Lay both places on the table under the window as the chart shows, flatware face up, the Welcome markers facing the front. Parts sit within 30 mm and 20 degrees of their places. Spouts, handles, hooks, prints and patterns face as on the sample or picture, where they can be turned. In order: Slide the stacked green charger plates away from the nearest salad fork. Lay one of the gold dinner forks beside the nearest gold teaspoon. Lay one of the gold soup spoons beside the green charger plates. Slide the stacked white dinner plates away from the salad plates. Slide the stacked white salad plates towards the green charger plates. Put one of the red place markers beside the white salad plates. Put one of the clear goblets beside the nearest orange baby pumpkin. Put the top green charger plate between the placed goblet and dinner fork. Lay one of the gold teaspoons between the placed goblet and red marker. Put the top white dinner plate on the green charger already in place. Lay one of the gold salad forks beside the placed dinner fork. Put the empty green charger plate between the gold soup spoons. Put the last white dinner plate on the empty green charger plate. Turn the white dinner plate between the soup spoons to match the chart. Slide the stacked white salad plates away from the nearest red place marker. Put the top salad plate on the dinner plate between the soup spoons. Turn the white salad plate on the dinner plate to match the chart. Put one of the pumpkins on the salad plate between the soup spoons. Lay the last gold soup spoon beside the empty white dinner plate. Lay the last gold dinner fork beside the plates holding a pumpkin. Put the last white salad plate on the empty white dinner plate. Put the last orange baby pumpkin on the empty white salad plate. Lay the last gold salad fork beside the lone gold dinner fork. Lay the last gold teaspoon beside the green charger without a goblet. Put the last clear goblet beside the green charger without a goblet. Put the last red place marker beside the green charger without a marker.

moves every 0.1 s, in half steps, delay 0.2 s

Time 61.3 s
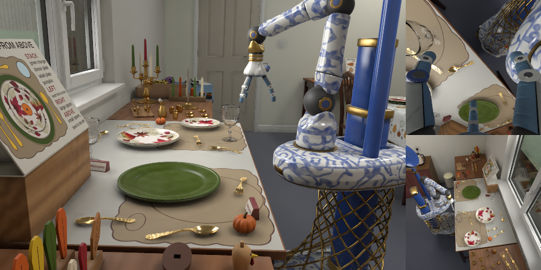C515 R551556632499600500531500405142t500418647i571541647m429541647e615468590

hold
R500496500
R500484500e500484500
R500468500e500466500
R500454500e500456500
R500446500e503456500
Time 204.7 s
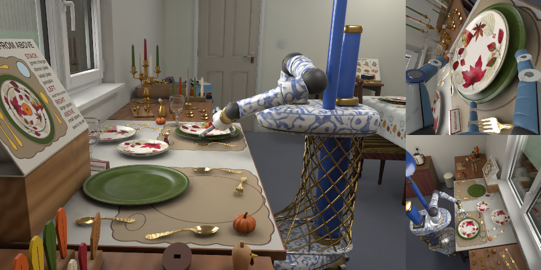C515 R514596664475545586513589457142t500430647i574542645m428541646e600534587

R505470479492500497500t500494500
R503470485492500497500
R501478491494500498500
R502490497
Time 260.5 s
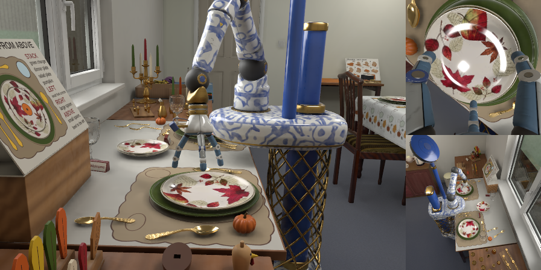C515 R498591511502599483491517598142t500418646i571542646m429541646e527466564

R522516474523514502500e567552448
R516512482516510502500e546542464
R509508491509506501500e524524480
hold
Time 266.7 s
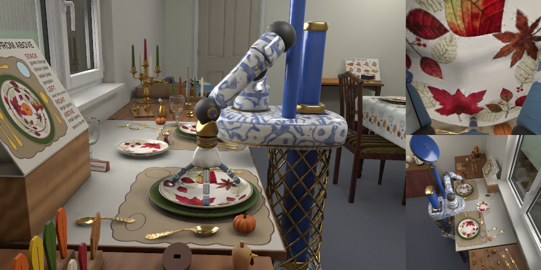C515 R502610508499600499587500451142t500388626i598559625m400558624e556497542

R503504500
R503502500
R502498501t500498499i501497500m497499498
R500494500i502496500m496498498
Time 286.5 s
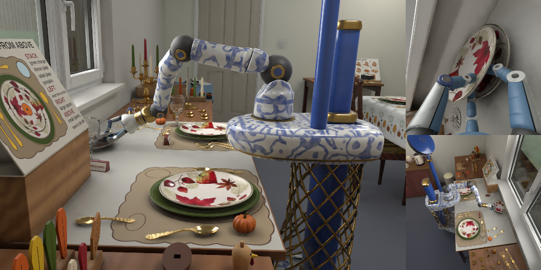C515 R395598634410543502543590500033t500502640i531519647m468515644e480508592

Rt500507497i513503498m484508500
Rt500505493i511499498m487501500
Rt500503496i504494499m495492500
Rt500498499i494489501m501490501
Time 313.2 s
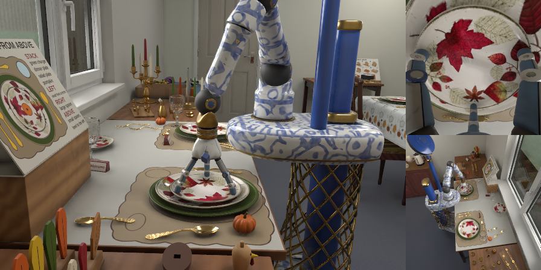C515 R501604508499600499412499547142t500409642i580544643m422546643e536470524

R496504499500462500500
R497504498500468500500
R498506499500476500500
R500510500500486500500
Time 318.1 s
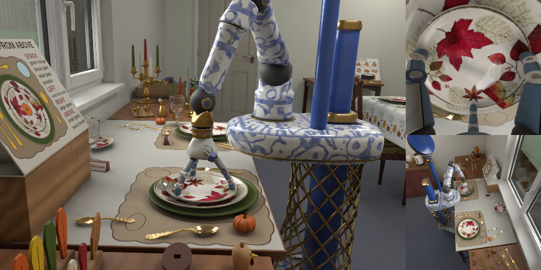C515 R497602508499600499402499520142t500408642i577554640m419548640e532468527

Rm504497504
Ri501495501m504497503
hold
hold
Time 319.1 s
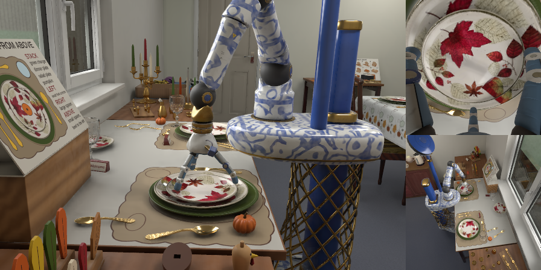C515 R497600508499600499402499520142t500394631i591552634m410552634e534467527

hold
Rm499500498
Ri501501498m499500498
Rm498501497
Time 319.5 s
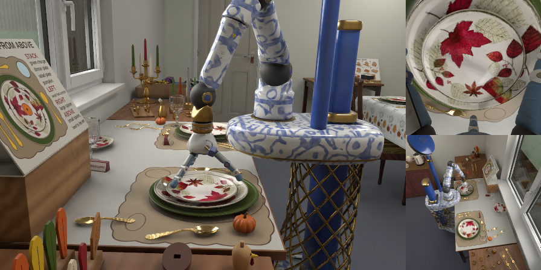C515 R497600508499600499402499520142t500388626i598557627m402557627e534467527

Ri502501497m496503495
Ri504502495m495503494
hold
R500502500m498501498
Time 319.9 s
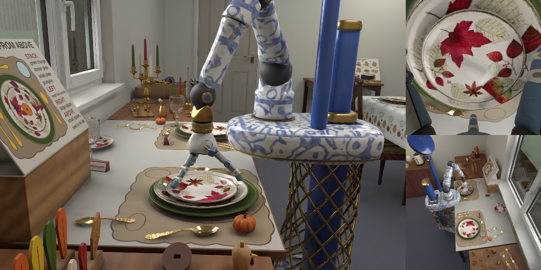C515 R497600508499600499402499520142t500388626i597556628m401557626e534467527

R498518499
R497536498
R498540496m501500501
R498536499m501499501
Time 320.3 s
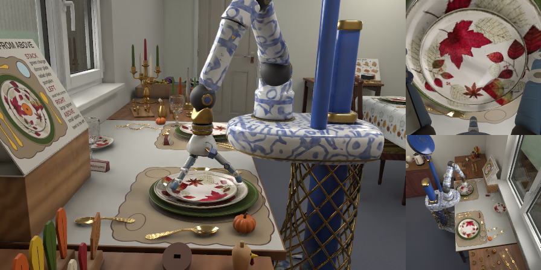C515 R497604508499600499402499520142t500388626i597556627m400558624e532470526

R500530500
R500526500m499500499
R500520500499504502500t500502501m497502496
R500516500499512502500t500504502
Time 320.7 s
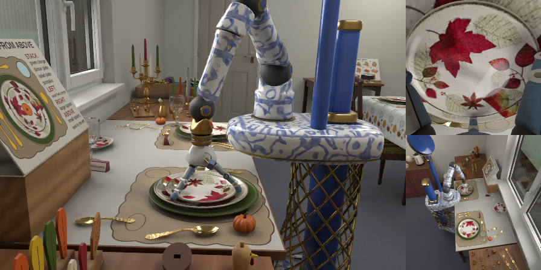C515 R497610507499600499402499520142t500387625i599557625m400558624e528474524

R502512501500522500500t500505503m500499501
R504512501500530500500i501500499m500498501
R506510502500534503500t500503503i501499500m501497502
R506510502502538504500t500501503i500498501m503495505e521508481
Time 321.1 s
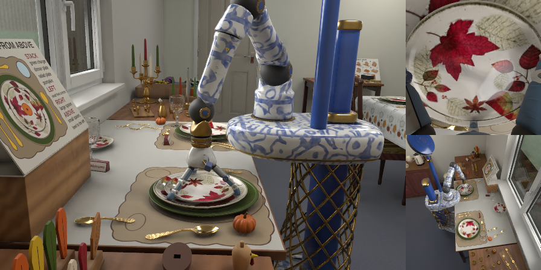C515 R497611507500600498406501533142t500390626i602559622m397560621e527474524

R506508502503536502500e522510479
R507508500500534503500t500500501i496499504m504497504e515508486
R506508502500526503500t500502501i494500504m505498504
R503508502499520502500t500503502i494501505m506499505
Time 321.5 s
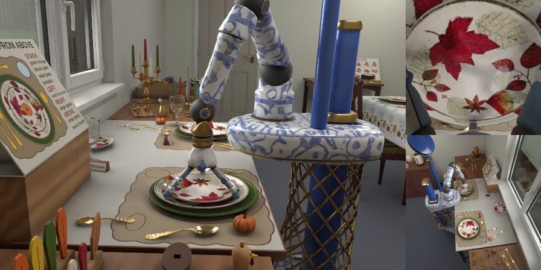C515 R498611508499600499418500557142t500386625i602557623m400557624e531475521

R503510500499512502500t500504503i493502505m506499505
R502510501t500505503i493502504m506499505
Rt500506503i494501504
hold
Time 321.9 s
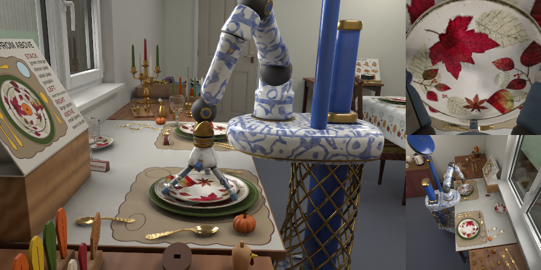C515 R499610508499600499422500562142t500388626i600560623m402558625e532475520

Rt500499500i498495504m502497502
Ri499491505m503495505
Ri500489505m503494505
Rt500500501i499490505m503494505
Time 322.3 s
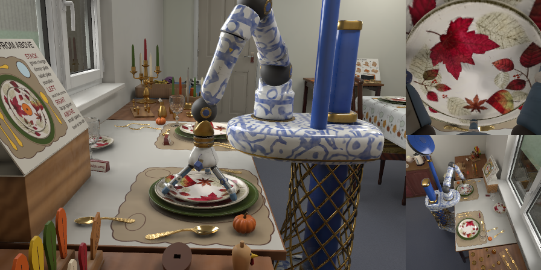C515 R499610508499600499422500562142t500387625i600558624m401558625e532475521

Rt500502502i497493505
Rt500504504i494499505
hold
hold
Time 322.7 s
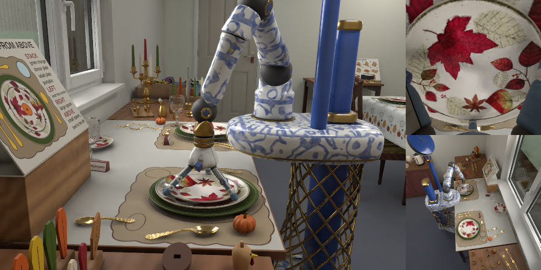C515 R499610508498600499422499562142t500386624i602553625m399556625e533475520

hold
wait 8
R500516500500502500500
R500520500500508500500
R502520501500518500500
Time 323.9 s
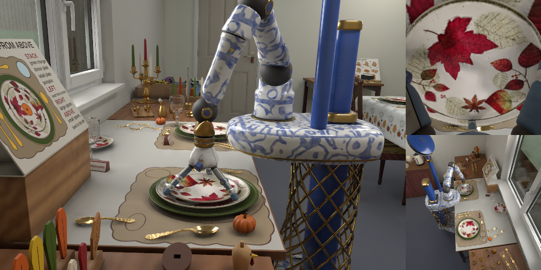C515 R499611508498600499422499563142t500385624i601554625m398555624e533475520

R502520501501528498500t500505503i495504503m507502505
R503520502501534498500i492506504m509504505
R502520501500538500500t500506504i490506504m509505504
R502518501502540504500t500507505i492505504m508503505
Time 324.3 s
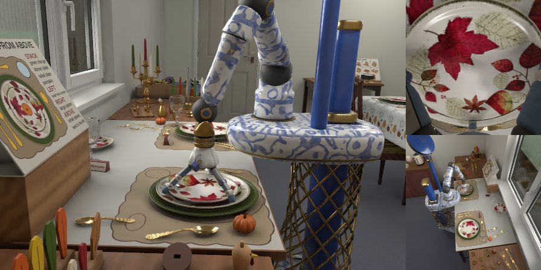C515 R499611508500600498433501575142t500387625i602560621m400559623e533476520

R503518502502536504500i493502505m507501505
R504520501503530502500i495497505m505497505
R500518503503522502500
R502518501503512502500
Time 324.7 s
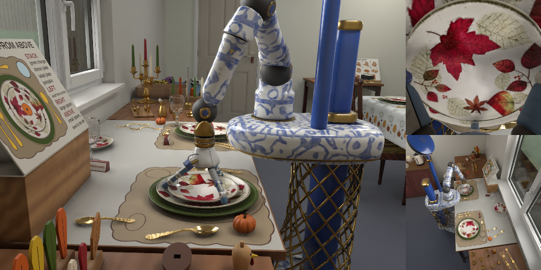C515 R499611508500600498454502589142t500389626i600563621m401562623e534476519

hold
hold
hold
hold
hold
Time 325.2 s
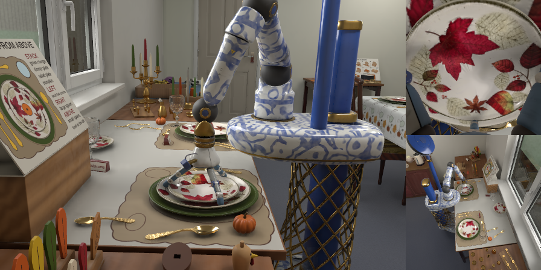C515 R499611508499600498459501591142t500389626i599562623m401561623e535476518

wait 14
R503520500502508501500
R503520500502518501500
R503520500502528501500
R503520502502534501500
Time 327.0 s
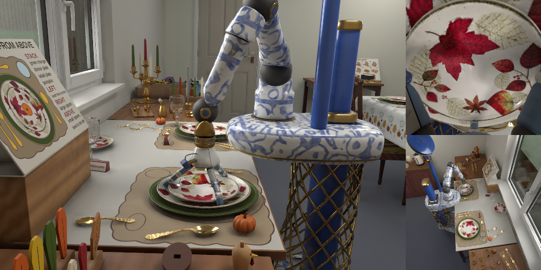C515 R500611508499600498464501593142t500389626i599562623m401561623e536476518

R503520502502540501500
R503520502503540500500
R504520501503538500500
R504520501502534501500
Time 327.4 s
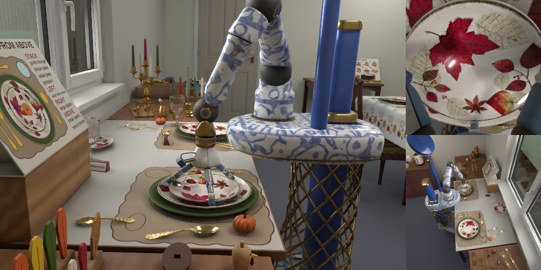C515 R500611508499600498489502599142t500389626i599562623m401561623e538477516

R503518502502526501500t500499500i499493504m502494504
R503514502503518500500i500489505m501491505
R502506501i500488505m500489505
R503498500t500502502i500488505m501489505
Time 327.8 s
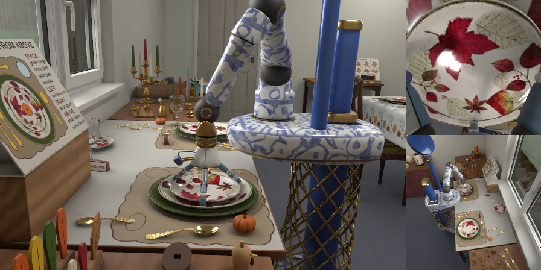C515 R501611509499600499508501600142t500386625i601557624m400558624e541478515

R500498500500492500500t500504504i497493505m502492505
R500500500500482500500t500505504i494499505m506498505
R500502500500472500500
R500502500500468500500
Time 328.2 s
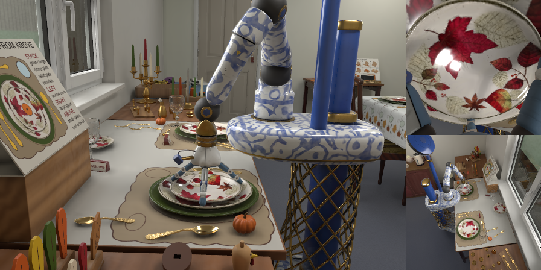C515 R501610509499600499503501600142t500387625i601551626m398552625e541477516

R500504500500468500500t500502501i494508501m506508501
R500502500499474502500i494508501m507508501
R500500500497484500500t500502502i493508502m507508502e498496503
R500496500498492499500i493506502m508505503
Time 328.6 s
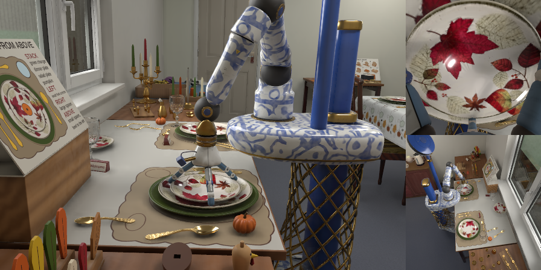C515 R501609509499600500481500598142t500389626i598559625m403559626e540476517

R500492500t500501501i494501503m505500503
R500486500t500500501i497495505m502493505
R500486500
R501488498
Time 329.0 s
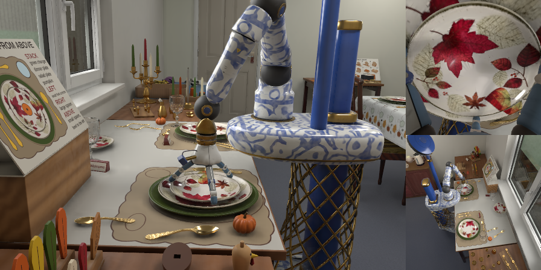C515 R501608509499600500478500598142t500389627i593561628m407561628e541475517

R500492500t500499499i504497498m496498498
Rm496500497
hold
R500500500
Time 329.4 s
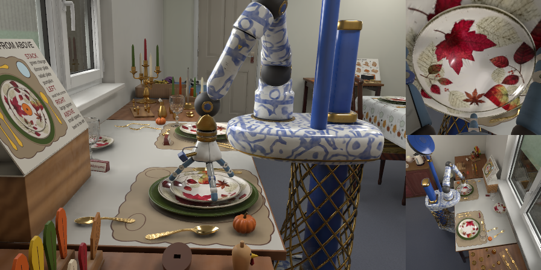C515 R501606509499600499478501598142t500388627i597556628m403556628e542474518

R500496500i501501499
R500478500
R500458500
R502448501
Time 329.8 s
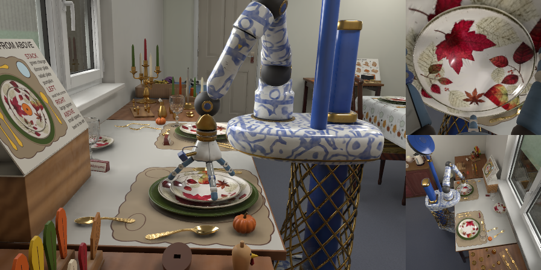C515 R501603509499600499478501598142t500388627i598557627m403556627e543473518

R502454501
R500472500
hold
hold
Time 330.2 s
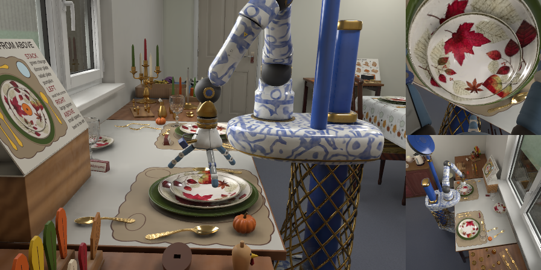C515 R501595509499600499478501598142t500388627i598557627m403556627e548467522

hold
R508492481500494500500t500520514i475485518m525486518
R520482458500488500500t500538520i466480520m534481520
R532474432500482500500t500538516i468481515m532481515
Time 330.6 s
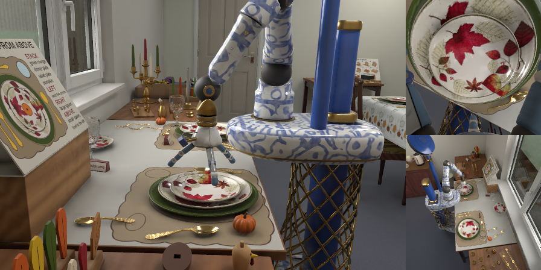C515 R502594506499600499476501597142t500399635i586550637m414550637e549467522

R540472413499478502500t500523507i480488505m520488505
R546476402499474502500i486492501m513492501
R549482397500472500500t500503500i488493500m511494500
R548490396500472500500t500502500i488493500m511494500
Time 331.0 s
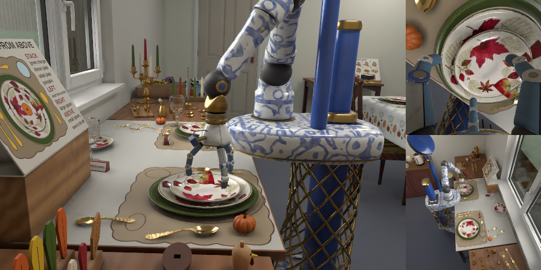C515 R509589491499600499462501593122t500430647i559534646m441534646e558468520

R548496396498472499500t500503500i488493500m511494500
R546504402498474499500t500505500i495497500m510494500
R543510410498476499500t500508500i495497501m505497501
R531512429498482499500t500511500i496498501m504498501
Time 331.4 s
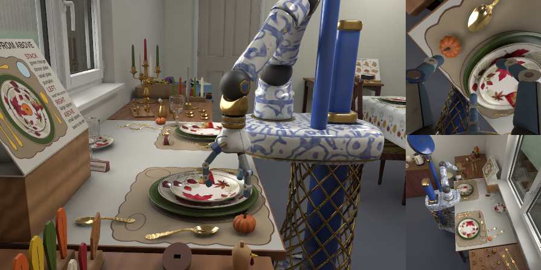C515 R520588469499600499445500583099t500434647i546526646m454527646e564474514

R522510449497486500500t500512500m502499500
R512506474t500511500i498499500
Rt500505500i490495499m510494499
R500500500t500498500i500500499m500499500
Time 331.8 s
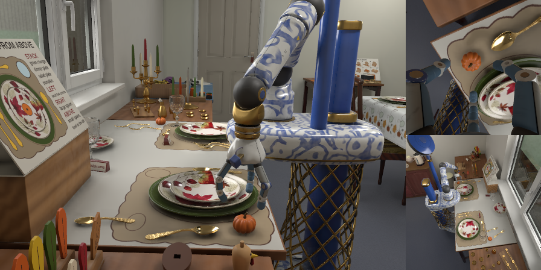C515 R525590458499600498436501577084t500448647i542524647m458524647e566480510

Rt500502500i502501500m498501500
R500504500i500500501m500500501
R500520500t500505500i498499500m502499500
R500540500501500498500t500505500
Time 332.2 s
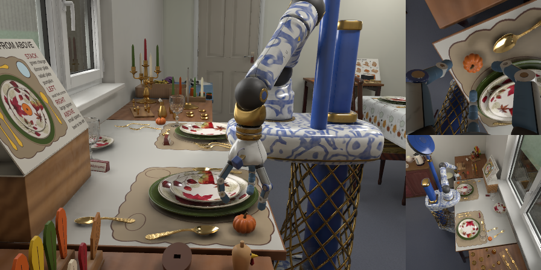C515 R525591458499600498436501577080t500450647i540523647m459523647e566480510

R499560502t500505500
R499570502t500504499i494497499m506497499
R500562500t500502500i500499500m501500500e495540479
R500544500i501500500e498530486
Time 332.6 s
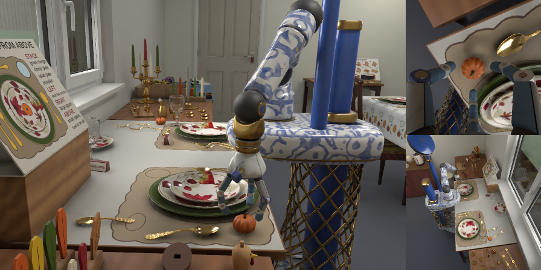C515 R525604458500600499436501577068t500456646i536521646m464521646e564487507

R500522500e497516493
R499508502e498504499
hold
hold
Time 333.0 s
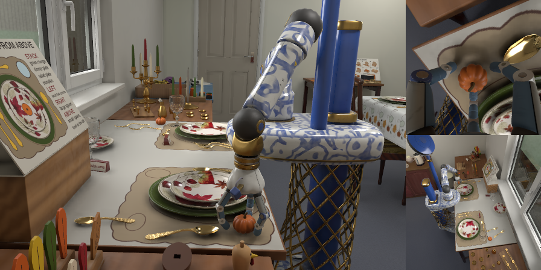C515 R525608458500600499436501577070t500457647i537521646m463522647e563491505

Rt500503500i498499501m502498500
R500498500t500505500i496498501m504497500
Rt500505500i496498500m504497500
Rt500505500i495497500m505498500
Rt500506500i495497500m505498500
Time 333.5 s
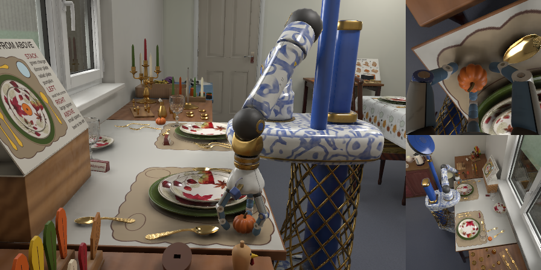C515 R525608458500600498436501577063t500461647i535520647m466519647e563491505

Rt500506500i495498500m505498500
Rt500506500i495497500m504497500
Rt500501500i499499500m501499500
Rt500504498i494496498m506496498
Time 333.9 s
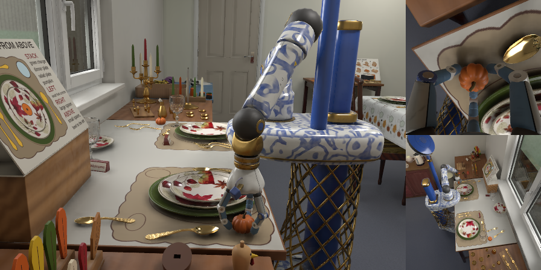C515 R525608458500600498436501577053t500467647i530518647m470518647e563491505

Rt500508497i489494496m511494496
Rt500511496i486492495m514492495
R500498500t500510497i487493496m513493496
R500486500m512493496
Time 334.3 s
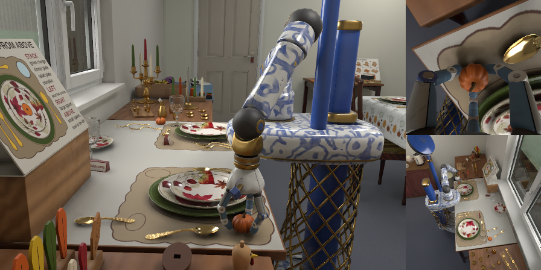C515 R525608458500600499436501577050t500468646i529517646m471517646e563491505

R500470500
R502446501
R500428500
R500428500
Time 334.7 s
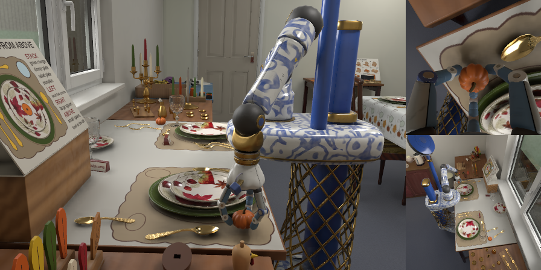C515 R525600458500600498437501577050t500468646i529517646m471517646e564487506

R500444500
R500468500500500500500
hold
hold
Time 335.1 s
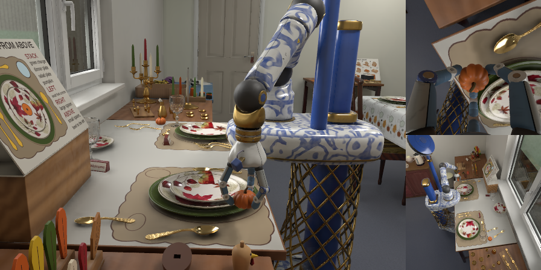C515 R525590458500600498436501577050t500468646i529517646m471517646e566480510

hold
hold
R493496520500506500500
R482492542500516500500
R470486565500526500500
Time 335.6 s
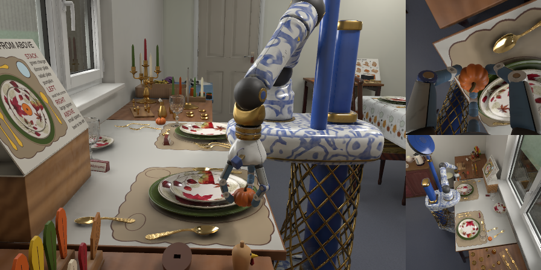C515 R525590459500600498437501578050t500468646i529517646m471517646e566479511

R463486582500532500500
R459488591500536500500
R458490596502538501500
R455494596503538500500
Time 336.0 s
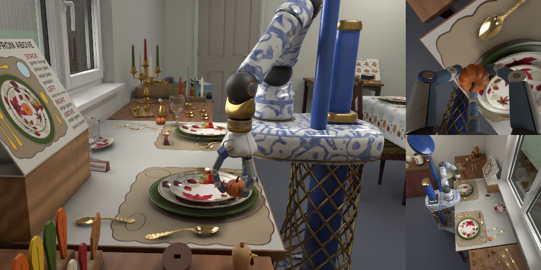C515 R519588472500600497453502588050t500468646i529517646m471517646e563472516

R457500597503538500500e480480518
R455504596502538501500e477484515
R459512594502536501500e469490512
R463534582500532500500e457504501
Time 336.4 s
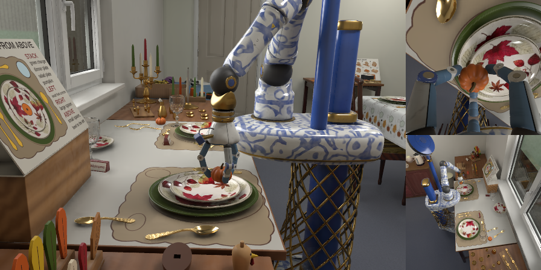C515 R509587492499600498479502598050t500468646i529517646m471517646e558466521

R470556565501526498500
R483564537503514500500
R494560515502506501500
R499544504
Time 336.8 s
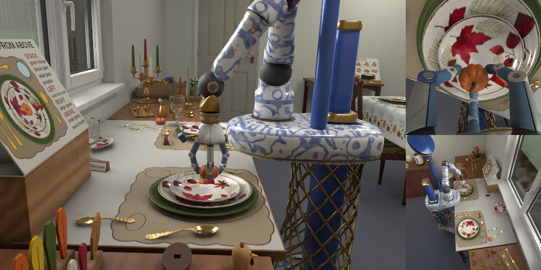C515 R502596508500600499500501600050t500468646i529517646m471517646e549470519

R499528502
R500512500
hold
hold
